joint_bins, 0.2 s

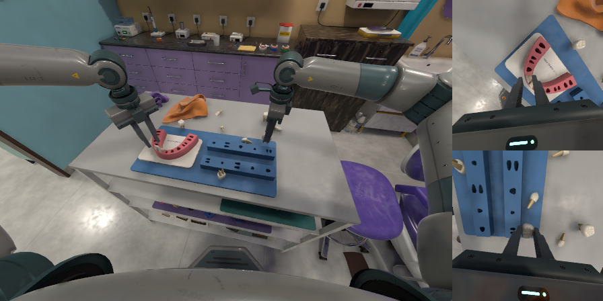R joints 93 35 -90 107 -87 90 -4, 578 -146 78, 0 1 -100, 97 -24 0, 32. L joints 120 55 -121 122 -80 75 109, 507 298 100, 3 -1 -100, 74 -67 3, 25. Torso joints 655. Base. Camera 132 3 516, 63 3 -77, 5 -100 0

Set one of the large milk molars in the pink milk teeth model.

130 104 132 117 132 132 92 45 134 142 129 123 132 140 110 50 128 128 128 128
